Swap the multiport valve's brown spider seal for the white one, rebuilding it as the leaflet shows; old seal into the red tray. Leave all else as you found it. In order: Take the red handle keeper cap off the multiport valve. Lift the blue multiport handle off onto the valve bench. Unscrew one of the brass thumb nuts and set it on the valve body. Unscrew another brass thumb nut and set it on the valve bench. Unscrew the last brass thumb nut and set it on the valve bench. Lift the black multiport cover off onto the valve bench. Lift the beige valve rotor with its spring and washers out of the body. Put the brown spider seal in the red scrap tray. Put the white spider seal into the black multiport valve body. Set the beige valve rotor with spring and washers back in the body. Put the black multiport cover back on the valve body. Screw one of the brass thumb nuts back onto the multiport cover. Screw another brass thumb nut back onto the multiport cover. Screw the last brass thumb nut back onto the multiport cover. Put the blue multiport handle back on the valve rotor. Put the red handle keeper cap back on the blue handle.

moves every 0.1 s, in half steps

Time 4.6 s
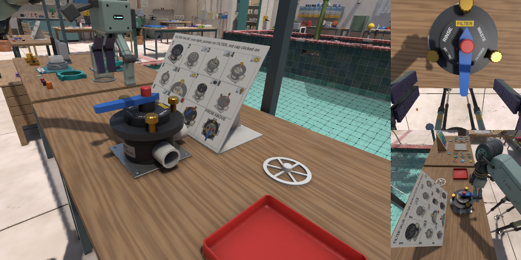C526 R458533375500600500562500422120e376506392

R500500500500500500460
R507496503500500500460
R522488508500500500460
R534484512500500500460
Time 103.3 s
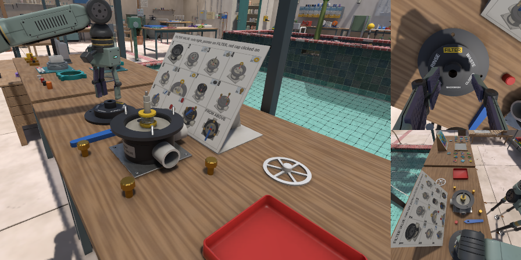C526 R429560438500600500592500461056e355525393

R535436454500516500500
R547440435500518500500
R554448428499518502500
R556452425499520502500
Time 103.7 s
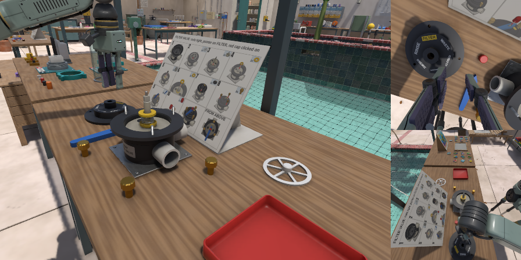C526 R439547425500600500586500449034e360518393

R559456421500520500500e532468498
R560462420498518499500e535468498
R559464421498518499500
R560466420498520499500
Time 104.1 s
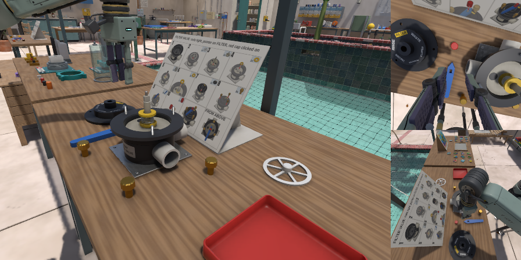C526 R452539407500600501578500437034e368511392

R558470419498520499500
R558472419500518500500
R556478425500516500500e552472496
R550484432498516499500e548476495
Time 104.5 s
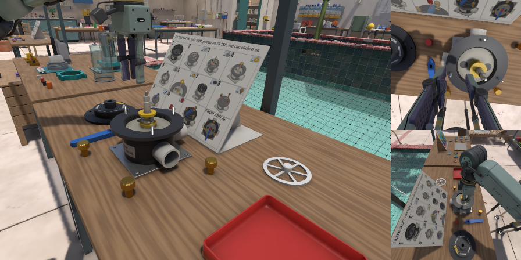C526 R465533390500600501569501427034e379506392

R543490444498514499500
R535496454498510499500
R525504466498508499500
R516508477500506500500
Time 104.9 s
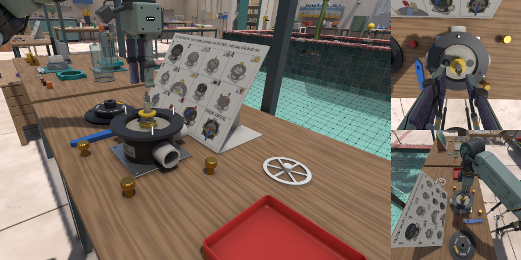C526 R471533381500600500563500422034e387504392

R509508489
hold
R500500500
hold
R500502500
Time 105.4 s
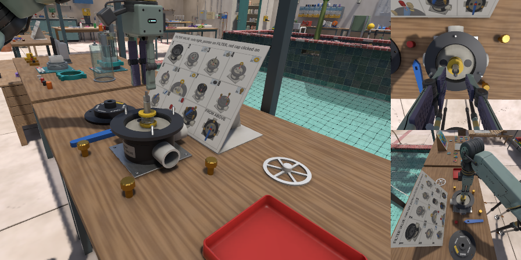C526 R472534380500600500562500422034e388504392

R502520501
R502538501
R500548500
R499550502e491518508
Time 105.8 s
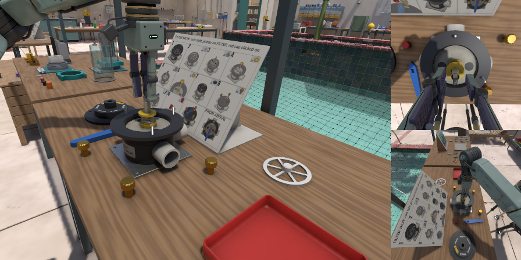C526 R472542380500600500562500422034e387507394

R500544500500502500500e492514506
R500532500498502499474
R500514500
R499504502500498500500
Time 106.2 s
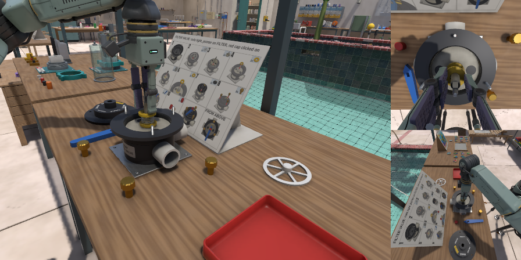C526 R472548380501600500562500421029e386510395

R500500500
hold
hold
hold
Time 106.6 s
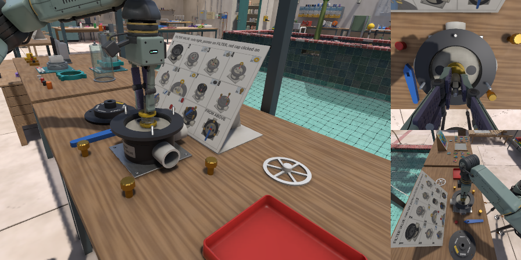C526 R472548380500600500562500422014e386509395

hold
R500498500500454500500e502502501
R500498500500406500500e500494497
R500496500500390500500e498492496
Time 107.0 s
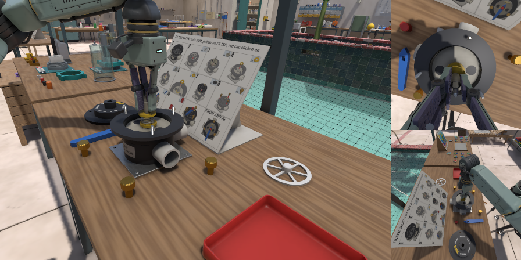C526 R472548380500600500590500456014e386509395

R500496500500388500500e500500500
R500496500500388500500e505506504
R500498500500388500500e501496498
R500498500500390500500e500496497
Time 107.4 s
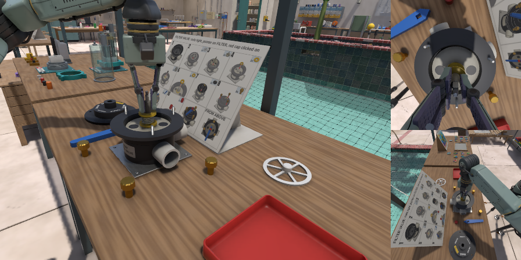C526 R472548380500600500593500537014e386509395

R500496500500386500500e502502501
R500496500500388500500e500496497
R500498500500390500500e497496497
R500498500501388498500e499502502
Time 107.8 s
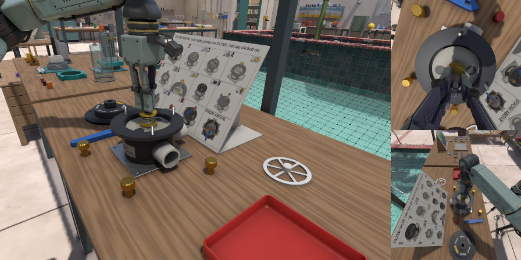C526 R472547380500600500534500594014e386509395

R500498500500388500500e502502501
R501498498500390500500e500500500
R501498498500390500500e498498499
R500498500501390498500e498498499
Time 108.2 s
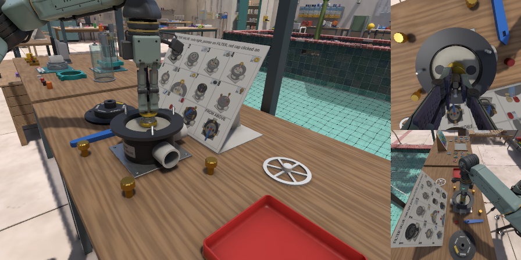C526 R472547380499600500453500589014e386509395

R500498500501388498500e498500499
R500498500500388500500e502506504
R500496500500386500500e500498500
R500496500500388500500e498494496
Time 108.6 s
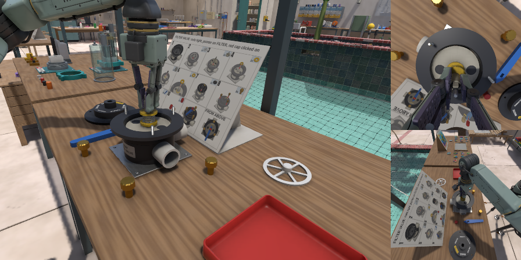C526 R472547380500600500403500525014e386509395

R500498500500388500500e500502500
R500498500500386500500e500496497
R500498500500390500500e498492496
R500498500500390500500e495484491
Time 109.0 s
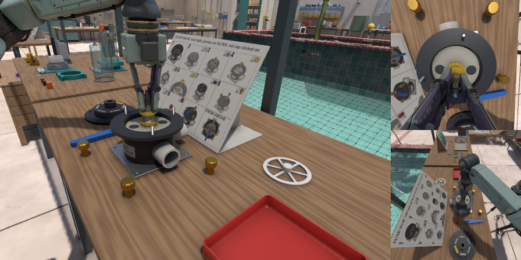C526 R472547380500600500417500445014e386508394

R501498498500404500500e498492496
R500496500500480500500e508520512
R500496500500564500500
R502498501500604500500e515538520
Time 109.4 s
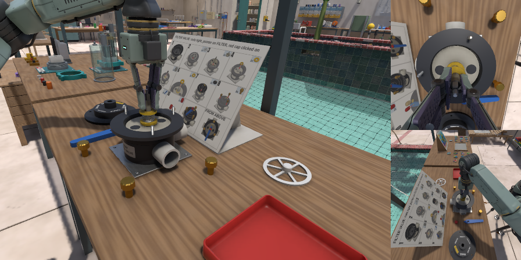C526 R472547380500600499414499449014e387511396

R501498498501612498500
R501498498500610497500e515536517
R500498500498612499500e508518509
R500498500500610500500e498496499
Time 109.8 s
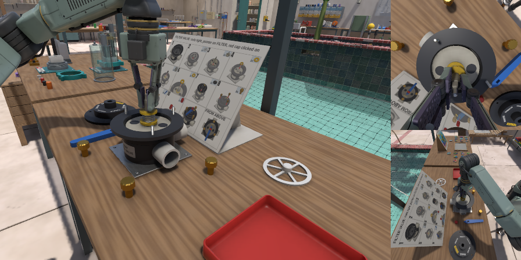C526 R472547380500600500402500520014e390517399

R500498500500610500500e498498499
R500498500500612500500e500502500
R500498500498612499500e500500500
R500498500498612499500e500498500
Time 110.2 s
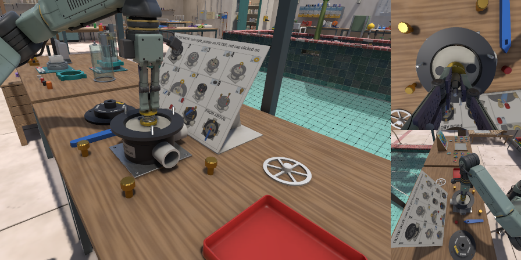C526 R472546380500600500457500590014e390517399

R500498500500610500500e498496499
R500498500500612500500e500496497
R500498500500612500500e503506503
R500498500500612500500e502502501
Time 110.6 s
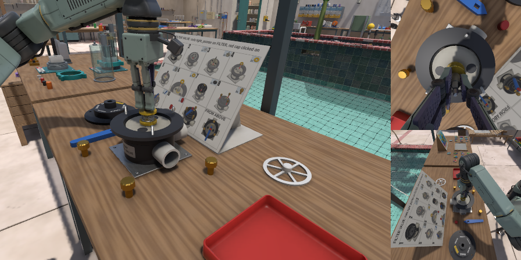C526 R472546380500600500539500592014e390517399

R500498500500612500500e497492497
R498496499498612499500e500500500
R500496500498610499500e500500500
R500498500500610500500e503502500
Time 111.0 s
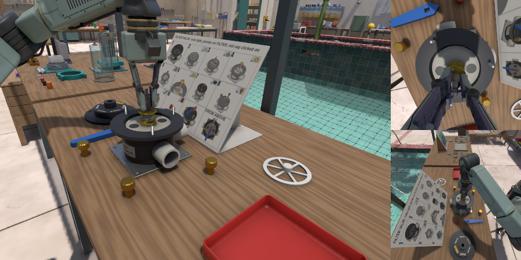C526 R472546380500600500595500532014e390517399

R500498500500612500500e503500500
R500498500500610500500e497492497
R500498500500612500500e500498500
R500498500501612498500e502502501
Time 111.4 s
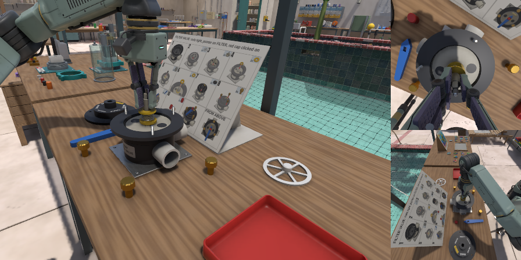C526 R472546380500600500587500451014e390517399

R500498500500604500500e502504501
R500496500500564500500
Re500500500
R500498500500504500500
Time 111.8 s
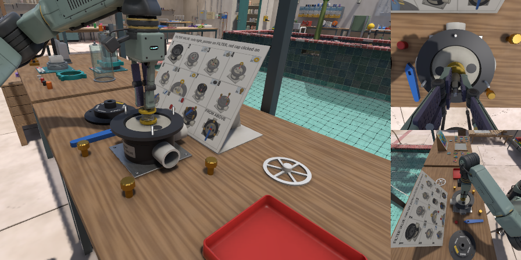C526 R472546380500600500562500422014e391517399

hold
hold
R500498500500454500500
R500498500500406500500
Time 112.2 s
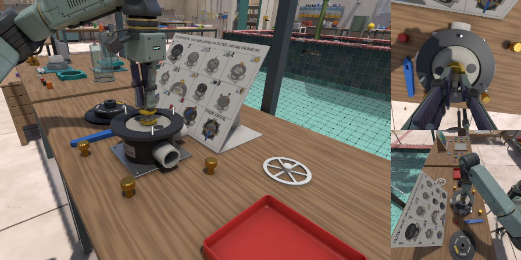C526 R472546380500600500579500438014e390516399

R500498500501390498500e474444471
R500498500501388498500e482458478
R500496500500390500500e493484489
R500498500500390500500e500498497
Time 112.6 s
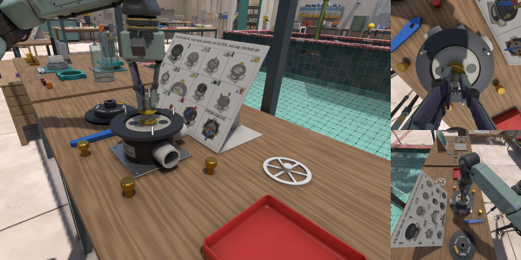C526 R472546380500600500599500517014e386508394

R500498500500388500500e502506504
R500496500500388500500e503508505
R500498500500388500500e498496499
R500498500500388500500e500494497
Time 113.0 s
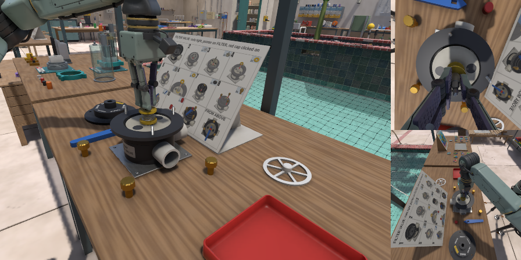C526 R472546380500600500553500585014e386508395

R500498500500388500500e500500500
R500498500500390500500e502502501
R500498500502390501500e500500500
R500498500502388501500e501498498
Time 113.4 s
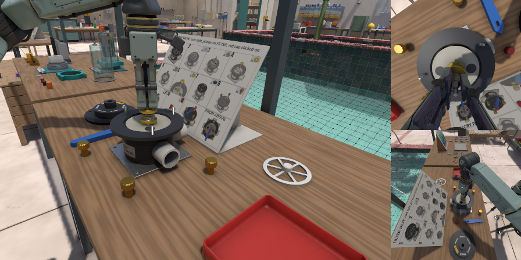C526 R472546380500600500473500596014e387508395

R500498500500388500500e498498499
R500498500500404500500e500506503
R500498500500484500500
R500498500500566500500
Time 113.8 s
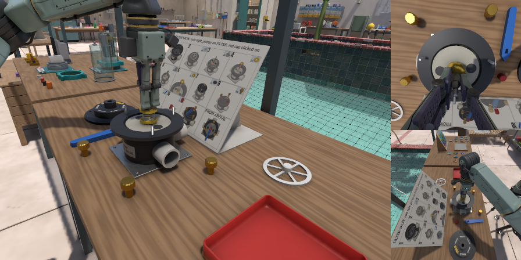C526 R472545380500600500441500580014e387510396

R500498500500604500500e518536520
R501498498500610500500e516530515
R500498500500610500500e506516508
R500498500500612500500e502504501
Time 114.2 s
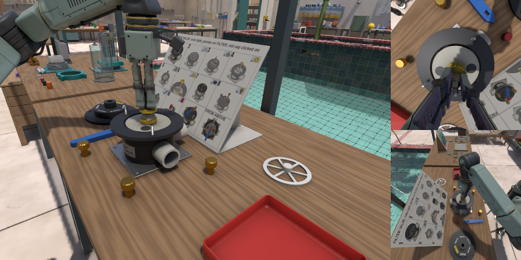C526 R472545380500600500519500598014e390516399

R500498500498612499500e498498499
R500498500498610499500e498498499
R500498500500612500500e498496499
R500498500500612500500e506504502
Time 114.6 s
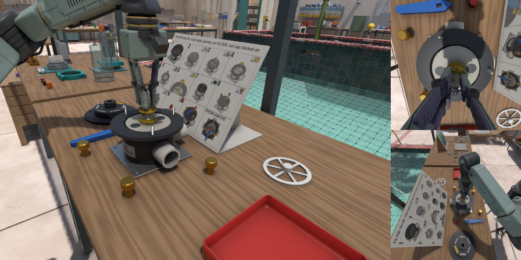C526 R472545380500600500586500551014e390516399

R501498498500612500500e502502501
R500498500500610500500e497494497
R500498500500612500500e500500500
R500498500500608500500e498498499
